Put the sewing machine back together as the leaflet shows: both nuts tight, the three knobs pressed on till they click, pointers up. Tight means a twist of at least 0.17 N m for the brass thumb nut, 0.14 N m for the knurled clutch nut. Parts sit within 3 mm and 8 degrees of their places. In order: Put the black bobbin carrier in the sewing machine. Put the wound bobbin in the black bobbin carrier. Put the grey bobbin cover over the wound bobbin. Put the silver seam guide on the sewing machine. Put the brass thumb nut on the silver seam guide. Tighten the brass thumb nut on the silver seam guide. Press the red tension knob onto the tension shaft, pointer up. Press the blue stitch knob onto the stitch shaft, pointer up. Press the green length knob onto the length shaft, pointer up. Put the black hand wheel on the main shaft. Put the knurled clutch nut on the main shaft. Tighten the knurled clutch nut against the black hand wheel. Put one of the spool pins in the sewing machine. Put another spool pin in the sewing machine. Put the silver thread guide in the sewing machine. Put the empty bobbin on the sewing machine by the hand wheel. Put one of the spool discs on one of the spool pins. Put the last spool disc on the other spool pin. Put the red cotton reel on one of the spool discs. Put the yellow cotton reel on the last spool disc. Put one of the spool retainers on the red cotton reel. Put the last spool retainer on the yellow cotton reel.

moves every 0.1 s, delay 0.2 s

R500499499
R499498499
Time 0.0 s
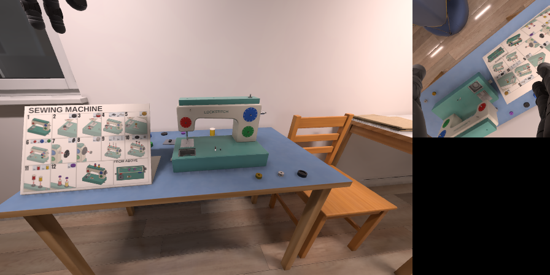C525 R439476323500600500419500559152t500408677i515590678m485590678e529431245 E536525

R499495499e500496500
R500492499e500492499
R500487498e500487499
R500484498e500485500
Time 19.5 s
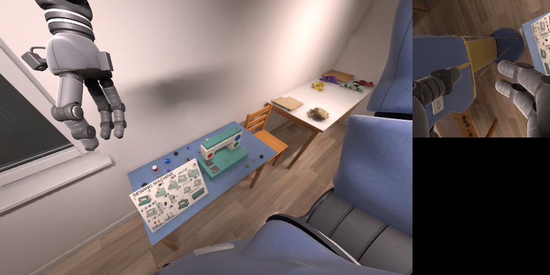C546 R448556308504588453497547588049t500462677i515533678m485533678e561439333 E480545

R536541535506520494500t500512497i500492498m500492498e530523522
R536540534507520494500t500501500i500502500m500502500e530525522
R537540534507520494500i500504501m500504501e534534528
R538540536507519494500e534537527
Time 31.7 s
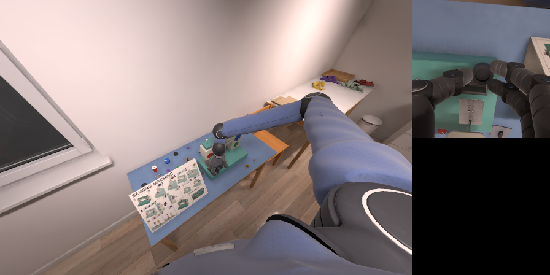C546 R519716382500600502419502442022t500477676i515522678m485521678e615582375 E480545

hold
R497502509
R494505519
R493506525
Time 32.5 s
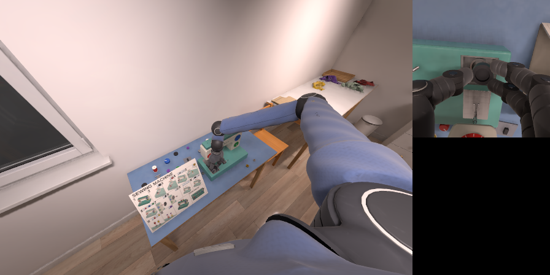C546 R517719393500600502418501443022t500477676i515522678m485521678e610584376 E480545

Re498499501
R499498499
hold
hold
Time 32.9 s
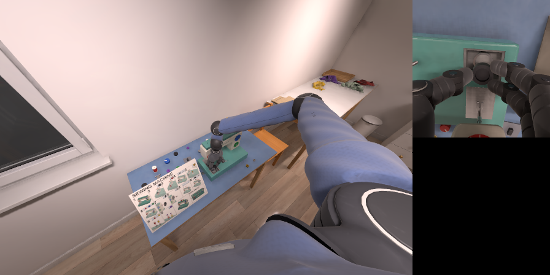C546 R517722395500600501418501442022t500477676i515522678m485521678e609584377 E480545

hold
R499507498500500499500
R498515498
R498517499500500499500
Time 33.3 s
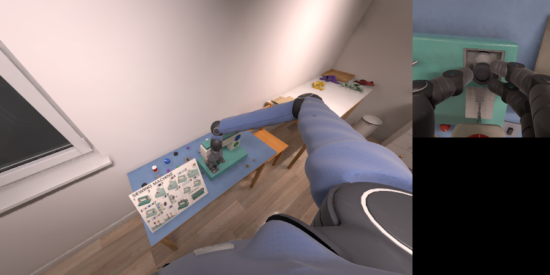C546 R517723395501600501418501442022t500477676i515522678m485521678e608585377 E480545

R500513499
R500507498
R500501499500500500500
hold
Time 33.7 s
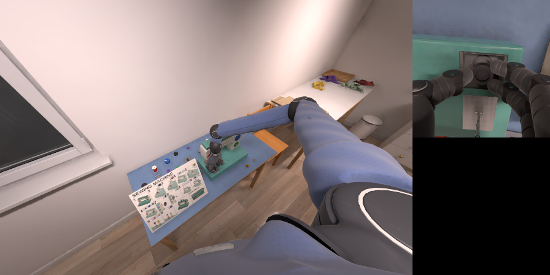C546 R517729395502600501418502442022t500477676i515522678m485521678e606588377 E480545

hold
R499499499
R499500499499500500500
R499501499
R499501499
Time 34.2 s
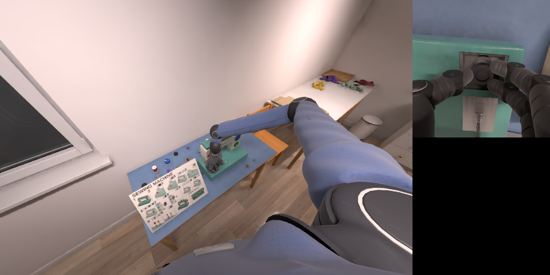C546 R516729395502600501418502442022t500477676i515522678m485521678e606588377 E480545

hold
R500499498
hold
hold
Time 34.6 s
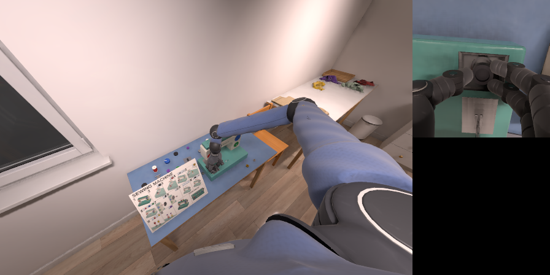C546 R516730395502600500418501442022t500477676i515522678m485521678e606589377 E480545

Rt500504499m500497499
Rt500501500i500499500m500499500
Rt500499500i500501500m500501500
Rt500498500i500502500m500502500
Rt500498500i500503500m500503500
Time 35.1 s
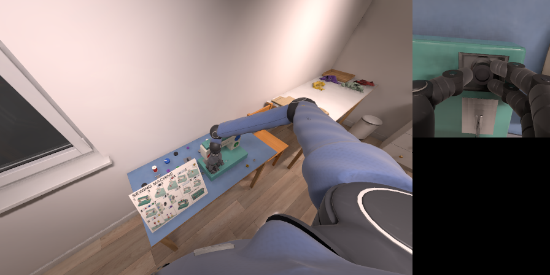C546 R516730395502600500418501442023t500476677i515522678m485521678e606589377 E480545

hold
Ri500502500m500502500
hold
hold
